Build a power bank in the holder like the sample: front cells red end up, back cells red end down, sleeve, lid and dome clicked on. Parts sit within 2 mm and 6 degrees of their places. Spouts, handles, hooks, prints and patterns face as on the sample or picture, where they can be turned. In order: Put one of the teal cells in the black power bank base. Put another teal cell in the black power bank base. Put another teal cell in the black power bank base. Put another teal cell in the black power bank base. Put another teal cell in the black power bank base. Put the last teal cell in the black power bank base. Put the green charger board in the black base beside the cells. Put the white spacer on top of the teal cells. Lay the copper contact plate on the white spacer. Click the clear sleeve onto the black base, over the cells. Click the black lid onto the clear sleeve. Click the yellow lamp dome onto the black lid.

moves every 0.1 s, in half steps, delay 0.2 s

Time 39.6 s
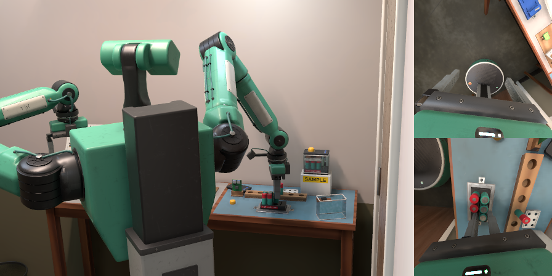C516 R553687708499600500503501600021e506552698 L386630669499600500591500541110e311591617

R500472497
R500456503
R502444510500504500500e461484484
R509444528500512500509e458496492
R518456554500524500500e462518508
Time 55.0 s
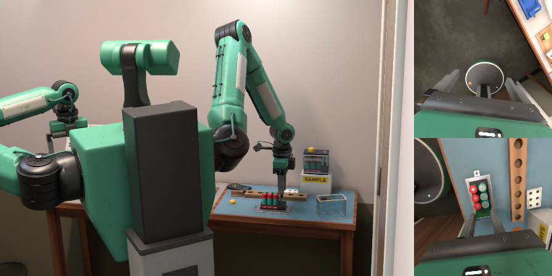C516 R557682704499600500528500596035e520543689 L386630669500600500591500541110e311591617

R500508497
R500508497
R500508497
R498508499
R498504499
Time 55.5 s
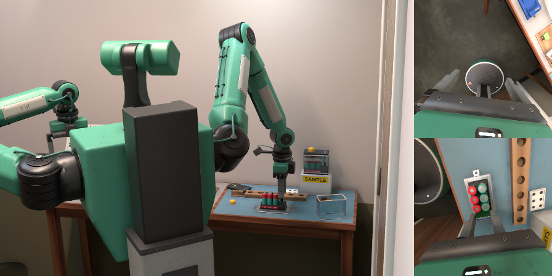C516 R557684705499600500528500596035e522544690 L386630669499600500591500541110e311591617

R498500499
hold
hold
hold
R500498497500500500500
hold
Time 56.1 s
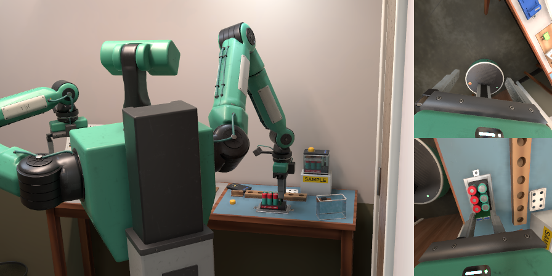C516 R557684705499600500528500596035e521544690 L386630669499600500591500541110e311591617

hold
hold
R500498497500500500510
R500498497500500500507
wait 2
R500492500
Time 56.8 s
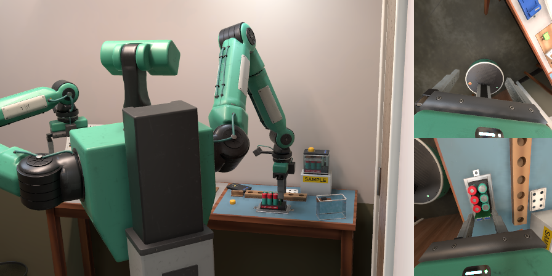C516 R557684704499600500528500596042e522544690 L386630669499600500591500541110e311591617

R498474499
R499462502500500500460
R501460508500500500460
R506470528499500494490
R512490559499498489490
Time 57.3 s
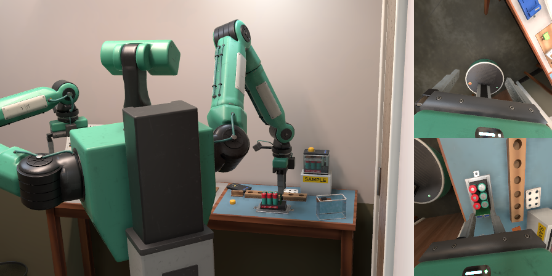C516 R557678705499600499528501596035e515542689 L386630669499600500591500541110e311591617

R516510582498496483490
R516528588497496482475
R516536585498496483500
R511524556500498487500
R503508518
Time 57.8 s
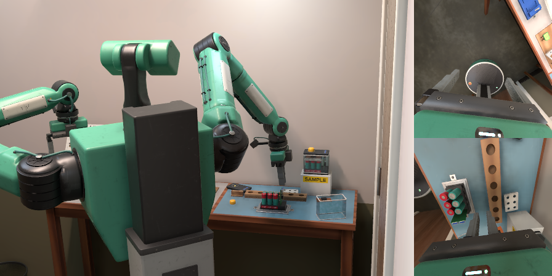C516 R561682726513599496525500597000e499557701 L386630669499600500591500541110e311591617

hold
hold
hold
hold
hold
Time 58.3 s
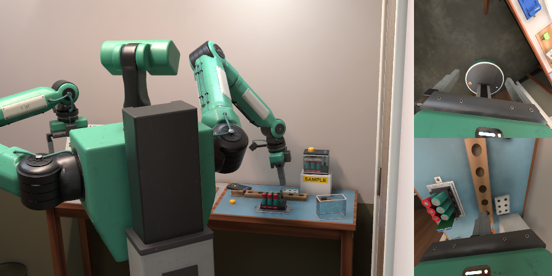C516 R562683729515599496525500597000e497560702 L386630669499600500591500541110e311591617

hold
hold
hold
hold
hold
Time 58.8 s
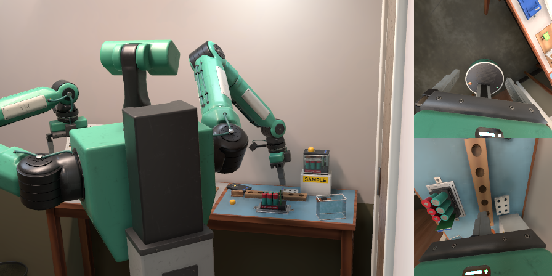C516 R562683729515599497525500597000e498560702 L386630669499600500591500541110e311591617

hold
hold
R498482493500500503540
R495468483502502507540
R493458461504502508540
R491456438501502508534
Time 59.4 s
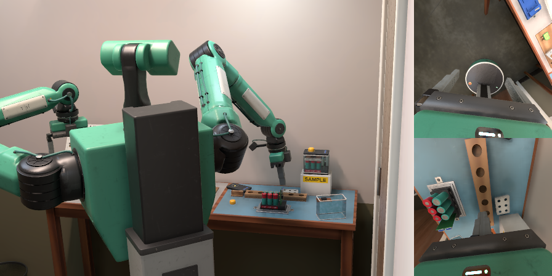C516 R561681728513599497526500597015e498556700 L386630669499600500591500541110e311591617

R487462425501502508500
R485474421502500507500
R488492429501500508500
R491508444501502508500
R495516468501502508500
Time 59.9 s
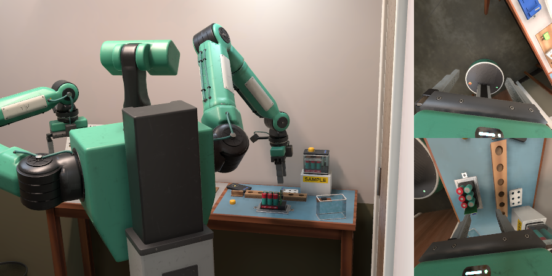C516 R558672710506600499527499596060e505542689 L386630669500600500591500541110e311591617

R496518486501502508500
R497510495
hold
hold
R500498497
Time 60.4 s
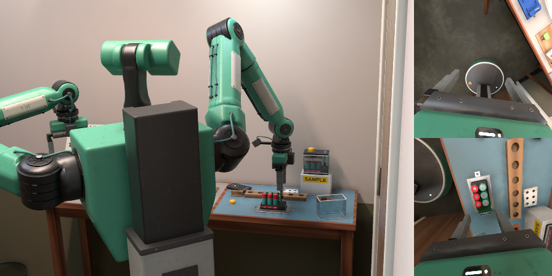C516 R557676705500600500528501596060e512540688 L386630669499600500591500541110e311591617

R501502498
R501514498
R504526498
R501526498e532512508
R500520500e526508506
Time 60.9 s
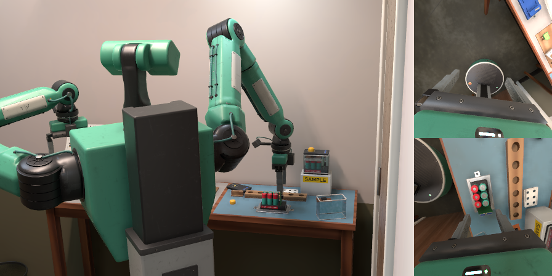C516 R557678704500600499528501596060e515542690 L386630669500600500591500541110e311591617

R501510498503500500500e509508505
Re499506504
hold
R498496499500500500460
R498498499500500500460
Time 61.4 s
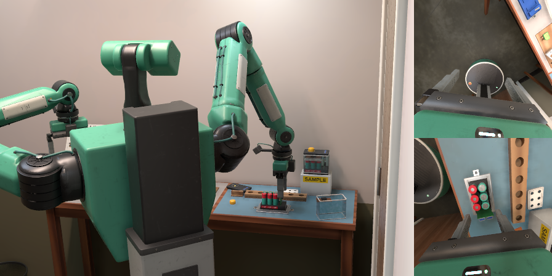C516 R557682705500600500528500596060e519543690 L386630669499600500591500541110e311591617

R500498497500500500460
R500498497500500500462
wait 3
L500498497
hold
hold
R500500497
R500504497
R500508497
